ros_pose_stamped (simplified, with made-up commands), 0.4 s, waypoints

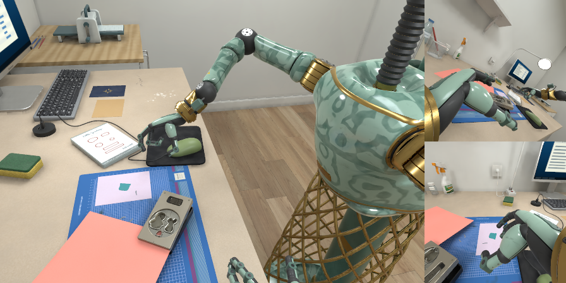R 508 -154 113, 28 61 -74, 91 -42 0, 38, tips 13 5 95, 13 74 96, 5 36 62. L 363 200 138, -2 -100 -8, -99 4 -16, 81, tips 13 10 103, 18 -89 104, 3 -89 105. Camera 525 432 568, -22 -78 -58, -97 23 5
right_pose: {position: {x: 0.5076, y: -0.1538, z: 0.1125}, orientation: {x: -0.785, y: -0.503, z: -0.304, w: 0.194}}
right_gripper: {position: 0.0375}
right_thumb: {thumb_x: 0.0129, thumb_y: 0.0049, thumb_z: 0.0953}
right_index: {index_x: 0.0127, index_y: 0.0738, index_z: 0.0963}
right_middle: {middle_x: 0.0053, middle_y: 0.0362, middle_z: 0.0621}
left_pose: {position: {x: 0.3627, y: 0.1998, z: 0.1377}, orientation: {x: 0.472, y: -0.566, z: 0.509, w: 0.445}}
left_gripper: {position: 0.0806}
left_thumb: {thumb_x: 0.0127, thumb_y: 0.0102, thumb_z: 0.1033}
left_index: {index_x: 0.0178, index_y: -0.0890, index_z: 0.1043}
left_middle: {middle_x: 0.0034, middle_y: -0.0895, middle_z: 0.1053}

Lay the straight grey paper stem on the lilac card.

finished: true
